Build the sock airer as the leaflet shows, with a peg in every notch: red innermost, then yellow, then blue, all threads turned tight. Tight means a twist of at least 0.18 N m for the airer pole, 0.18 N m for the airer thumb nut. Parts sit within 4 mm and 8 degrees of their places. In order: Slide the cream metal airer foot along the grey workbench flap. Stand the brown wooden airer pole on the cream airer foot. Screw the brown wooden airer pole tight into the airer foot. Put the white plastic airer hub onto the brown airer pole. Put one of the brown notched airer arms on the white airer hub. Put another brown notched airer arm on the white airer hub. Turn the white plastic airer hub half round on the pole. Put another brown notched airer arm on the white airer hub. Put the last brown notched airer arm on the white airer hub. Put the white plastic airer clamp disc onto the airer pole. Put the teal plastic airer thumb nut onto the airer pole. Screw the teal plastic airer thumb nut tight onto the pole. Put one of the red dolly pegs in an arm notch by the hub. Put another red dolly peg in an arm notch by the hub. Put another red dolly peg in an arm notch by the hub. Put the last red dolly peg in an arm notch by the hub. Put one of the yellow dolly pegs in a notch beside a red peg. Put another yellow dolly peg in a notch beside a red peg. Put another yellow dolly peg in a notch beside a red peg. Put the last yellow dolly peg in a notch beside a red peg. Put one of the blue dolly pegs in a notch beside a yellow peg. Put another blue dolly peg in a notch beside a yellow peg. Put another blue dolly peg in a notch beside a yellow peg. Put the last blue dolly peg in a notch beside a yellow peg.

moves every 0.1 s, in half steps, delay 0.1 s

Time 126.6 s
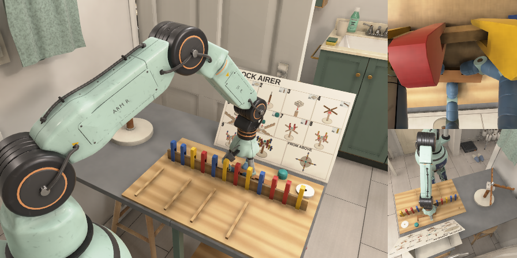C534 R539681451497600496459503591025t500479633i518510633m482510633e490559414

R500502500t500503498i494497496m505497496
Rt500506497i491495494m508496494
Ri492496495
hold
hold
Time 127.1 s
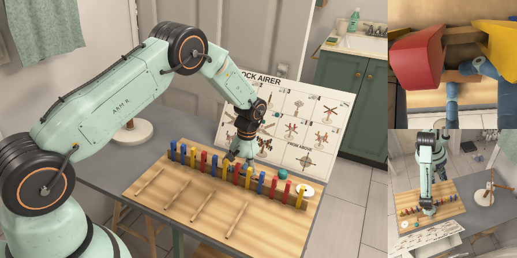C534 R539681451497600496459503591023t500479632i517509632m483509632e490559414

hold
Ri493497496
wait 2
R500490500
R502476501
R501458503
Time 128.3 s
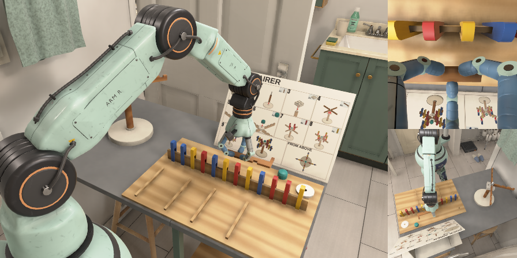C534 R534663454499599485446512583023t500479632i517509632m483509632e484550414

R392452551446424490500t500504497i493498497
R389452549445422484500
R390454547448422479500
R388454546452420475500
R389456544457420470500
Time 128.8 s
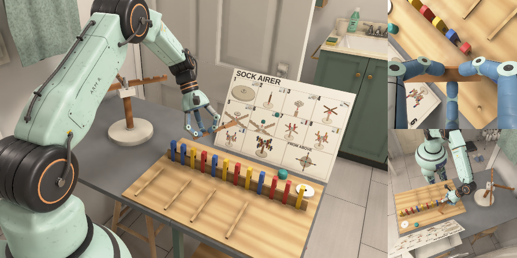C534 R506649466537580453414549514023t500479632i516509632m483509632e458548430

R387454543459418467500
R391454541466418467500
R390456538472416465500
R391456536478414462500
R394456536484414460500
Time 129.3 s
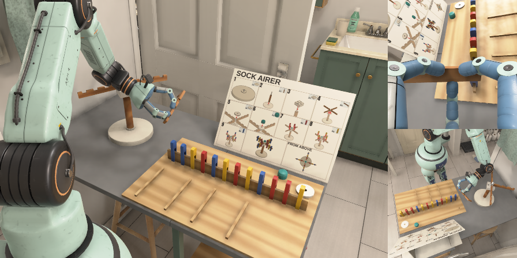C534 R477636477587546483454564439023t500479632i516509632m484509632e428541432

R399456534489416463500
R408458532492418465500
R433470524498440476500
R456482516499460486500
R482492508500480493500
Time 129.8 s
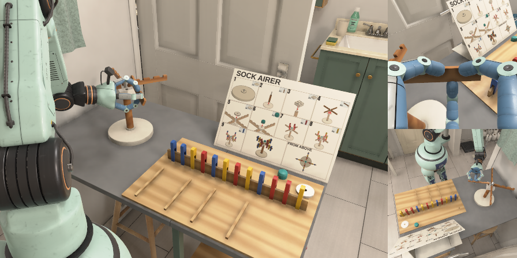C534 R453625486588520543522563426023t500479632i516509632m484509632e411534424

R496498502
R502500501i492498496m507497496
hold
hold
hold
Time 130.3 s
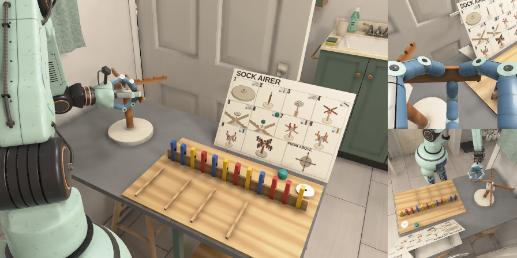C534 R452624487586519548527563427023t500480631i516509632m483509632e410533423

R502500501
hold
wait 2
R501502498501502498500
R499504497503504495500
R498508499503508490500
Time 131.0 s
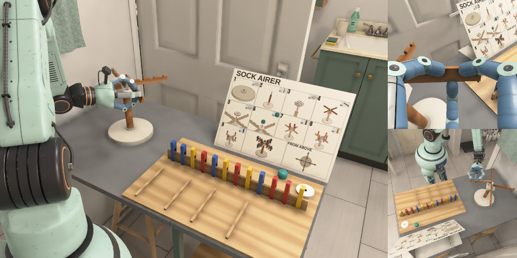C534 R452624487586518548527563427023t500480631i516509632m483509632e410534424

R498510499504510489500
R498512499503508490500
R499510497503504495500
R502508497501502498500
R506506497
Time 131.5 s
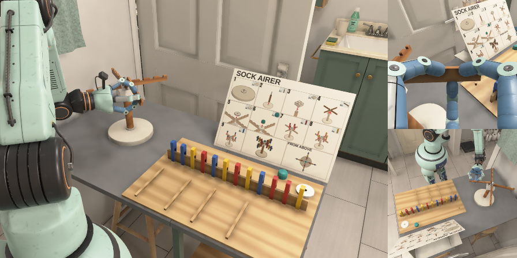C534 R452627487590510542527563427023t500480631i516510632m483509632e408540429

R508504498499500497500
R505500499500500493500
R501498498499498486500
R498496499499498481500
R496494500499498478500
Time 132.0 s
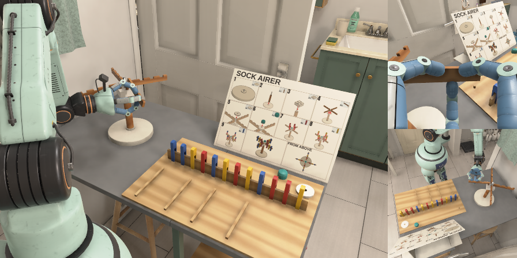C534 R453627486590505543531561427023t500479631i516510632m483509632e407543431

R495492501498498476500
R495494501498498476500
R494498503498500476500
R494500503499500481500
R496506500
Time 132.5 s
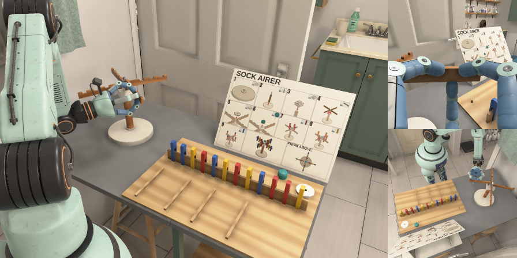C534 R452625487589486544544552427023t500479631i516510632m483509632e406551435

R498510499i493497495m508497495
R500512500
R500510500
R500508500m508497496
hold
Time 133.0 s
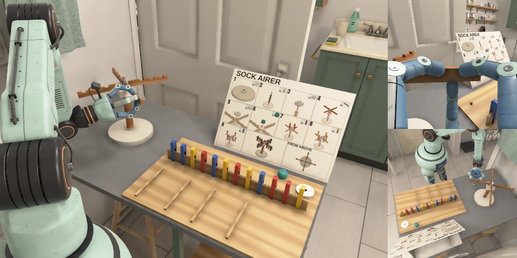C534 R451627487588483544546550427023t500479631i516510632m483510632e405554437

hold
hold
R500502500502500501500
R500504500
R500508500504502500500
R500508500t500503499i495497497m506498497
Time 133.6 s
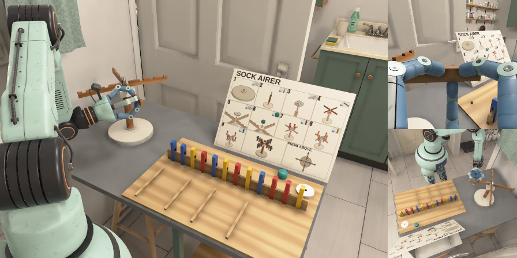C534 R451628487588483544546551427023t500480631i516510632m483510632e405555438

R500506500t500501500i498499499m502499499
Rt500499500i501501500m499500500
Rt500496500i503502500m497502500
Rt500494500i505503500m495503500
Rt500493500i508504500m492505500
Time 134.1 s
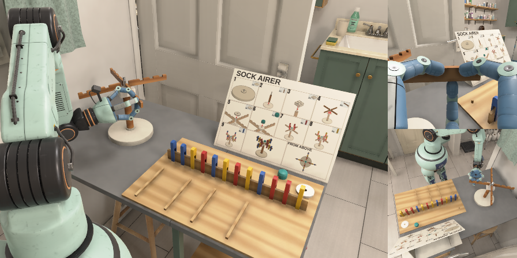C534 R451629487589482543545552428025t500478632i517510632m483510632e405557438

hold
R500500500502500501500t500497501
hold
hold
hold
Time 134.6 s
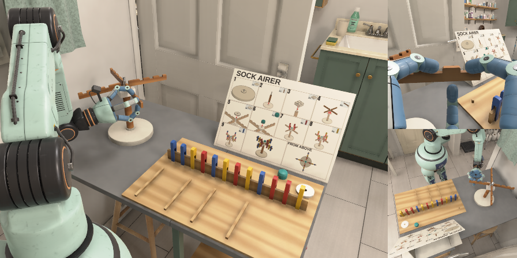C534 R451629487589482543545553428042t500471633i524514632m475515632e405557438

R498502499
R493502496
R483500490
R472500484
R476500486
R483500493
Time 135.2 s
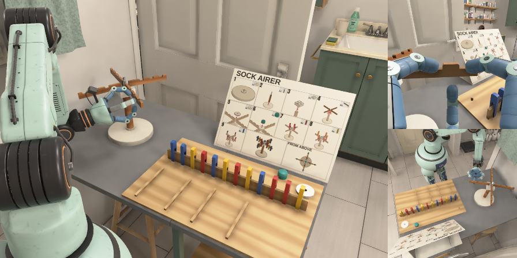C534 R448630484589482543545553428042t500471633i525514632m475515632e402557437

R492500498
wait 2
Ri501500501m500500501
Rt500494505i506503506m495503506
Rt500478514i520511514m481511514
Rt500463515i531518515m469518515
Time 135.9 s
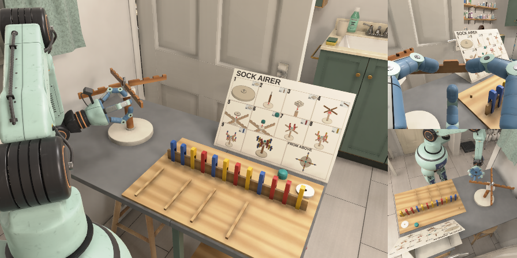C534 R446630483589482543545553428045t500470634i526515634m473515634e400557437

Rt500456508i536521509m465520509
Rt500469501i525514502
Rt500483498i516510498m484509498
hold
hold
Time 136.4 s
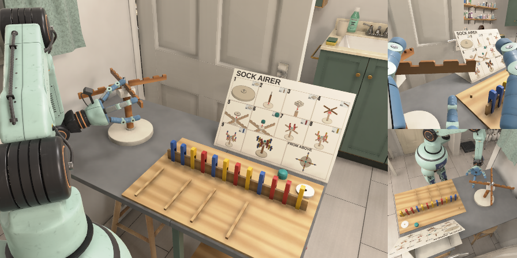C534 R446630483589482543545553428140t500420647i567538648m434538648e400557437

R515498490504506505500t500505500i496498499m504498499
R534496481509514512500t500513500i491494500m509495500
R564492465518526520500i491495499m509495499
R585490450526536527500t500509499i492495499m509495499
R590492437533542531500t500506499i491495499m509495499
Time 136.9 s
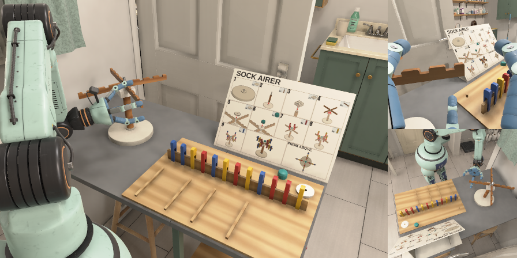C534 R453629479594487532533561428126t500429647i562536647m438536647e404553436

R586494427539546532500t500505500i490494500m510494500
R579496423543548530500t500506500i490494500m511493500
R568498422544550528500t500507500i489494500m511493500
R557500422546550524500t500508500i490494500m511494500
R549502424548552521500t500508500i490494500m510495500
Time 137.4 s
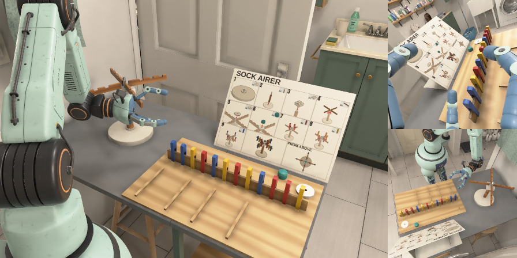C534 R476628459599511490486587452098t500439647i548528647m453527646e419541431

R543502435550556517500t500508500i496497500m505498500
R543502453550558513500t500508500i496497500m504498500
R550502481549560503500t500509500i497498500
R565502503549568496500t500499500m503498500
R583502520544570491500t500503499i492496499m507496499
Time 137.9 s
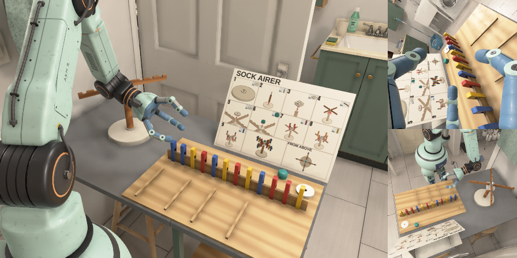C534 R488629444581537454464593511075t500451647i539522647m462522646e434533425

R600498530541574485500t500501500i499500500m501499500
R615498529540576484500t500507499i495497499m504497499
R621500519538574483500t500504500i503502500m496502500
R620508505538572483500
R615518493541568482500m496502501
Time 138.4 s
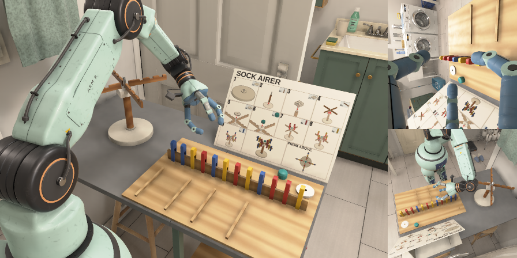C534 R515630450542554427502580560065t500456646i534519646m466519646e458548430

R604532484542564480500
R591546479540562479500
R583560476541560477500
R579568476542560476500
R575570474539564476500
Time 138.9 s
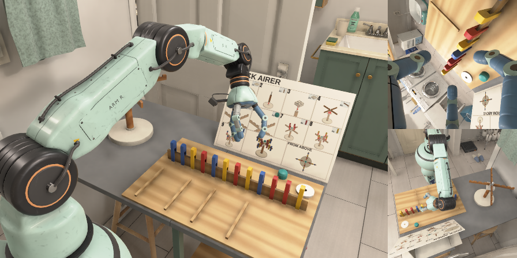C534 R541641446509577436556549567070t500457646i537522646m462522647e482563424

R578566473539566476500
R581562473537570475500
R583556469537572475500
R587552465536574477500
R588544463535576479500
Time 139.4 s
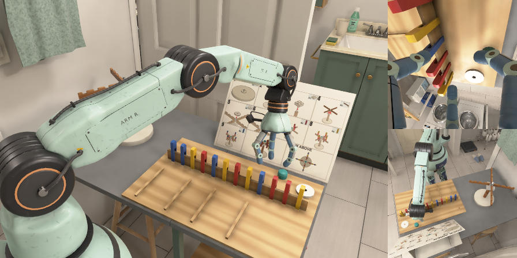C534 R563658440495594467596514526070t500457646i537522646m462522647e499573412

R589540459534574481500
R584532459531568483500
R562522469521552487500
R540514479515534490500
R519506490507516495500
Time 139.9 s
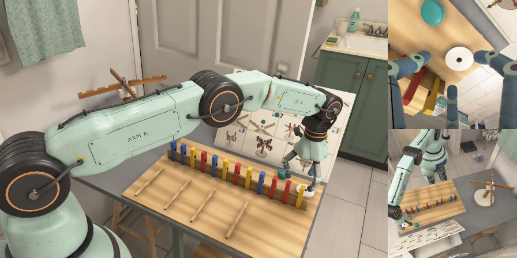C534 R585668430498600497593501464070t500457646i537522646m462522647e510581397

hold
hold
hold
hold
hold
R497500501
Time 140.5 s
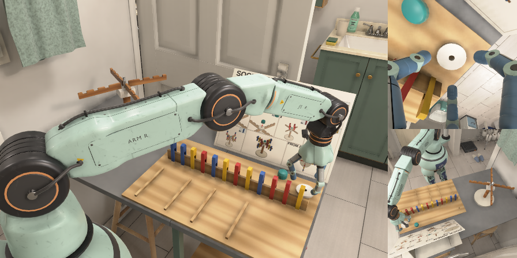C534 R587669429500600500591500458070t500457646i537522646m462522647e511582396

hold
hold
hold
R500504500
R500510500
R500518500
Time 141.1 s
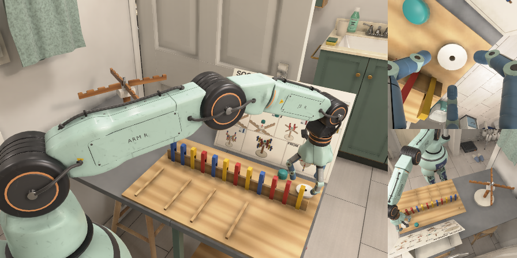C534 R587669429500600500591500458070t500457646i537522646m462522647e511581396

R500526500
R499532502
R499530502t500504501i496498501m505498500
R500522500
R500514500t500505500i496498500m505498500
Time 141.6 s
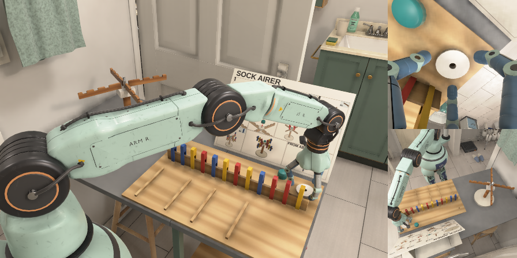C534 R587676429500600500591500458069t500458646i537521646m463521647e511586396

Rt500506500i496497500m504497500
R500502500t500506500i496497500m504497500
Rt500505500i496497500m504497500
Rt500506500i496497500m505497500
Rt500506500i495498500m505497500
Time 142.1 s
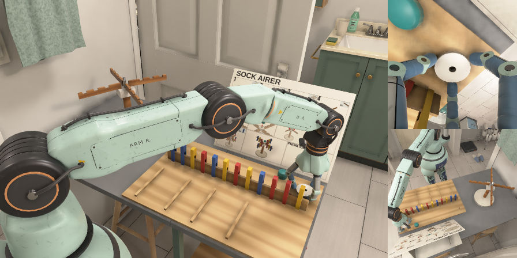C534 R587677429500600500591500458054t500466647i531518647m469518647e511587396

Rt500501500i499500500m501499500
Rt500504498i494497498m506497498
Rt500507497i490494496m510494496
Rt500510497i488493496m512493496
Rt500509497
R500498500
R497480501
R489460507
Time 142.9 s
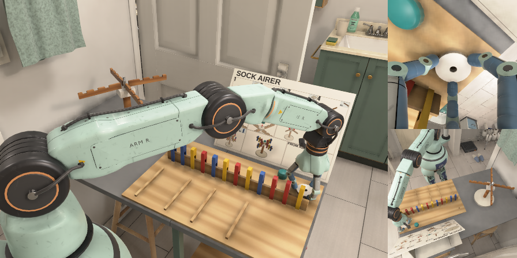C534 R587677429500600500591500458049t500469646i529517646m471517646e511587396

R454448527500498500500
R416448549500496500500
R393448561
R389452563499496502500
R386452566499496502500
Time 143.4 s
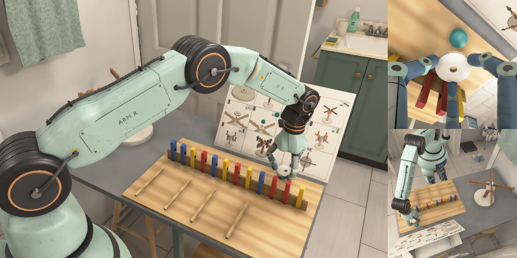C534 R568664440501600500591499460049t500469646i529517646m472517646e502563401

R386452566499496502500
R386450566499496502500
R388452565499496502500
R388452565499496502500
R387452567499496502500
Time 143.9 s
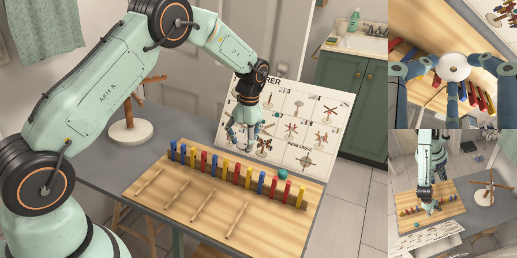C534 R537650457501600500593499463049t500469646i529517646m472517646e482543409

R388452565
R388454565499496502500
R388452565
R387452567501496503500
R388452565501496503500
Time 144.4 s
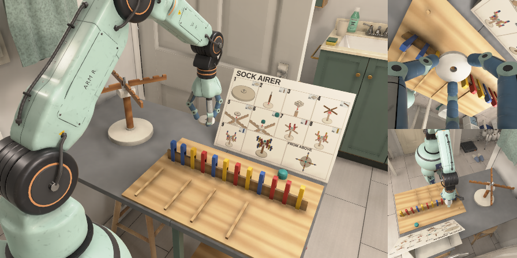C534 R506637474501600499594499466049t500469646i529517646m472517646e464532413

R390454566
R387452567502496501500
R388454565
R387452564499496502500
R388452565499496502500
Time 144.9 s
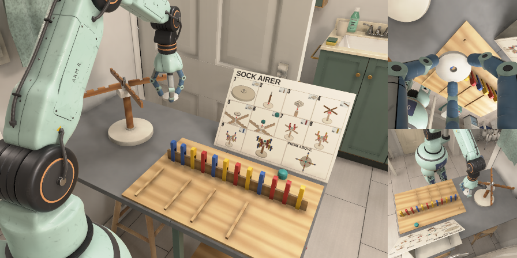C534 R475624492501600500595499469049t500469646i529517646m472517646e448528416

R388454565502496501500
R389458563502496501500
R392468562
R399482559502498501500
R419500548
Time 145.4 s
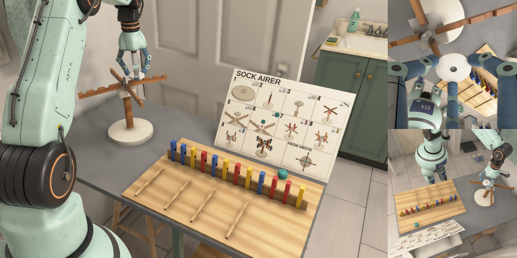C534 R445613509501600500596499473049t500469646i529517646m472517646e436532423

R447514532
R476514514
hold
hold
hold
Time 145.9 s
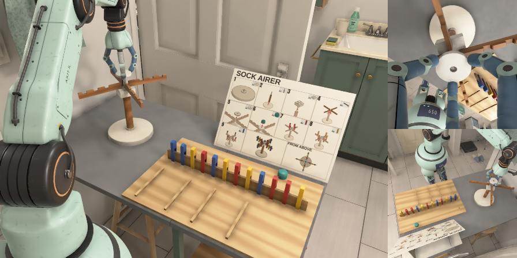C534 R435615514501600500596500473049t500469646i529517646m472517646e431537429

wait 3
R500502500
R499504502499500497500
R496506502498500496500
R497508501498500496500
R498510499
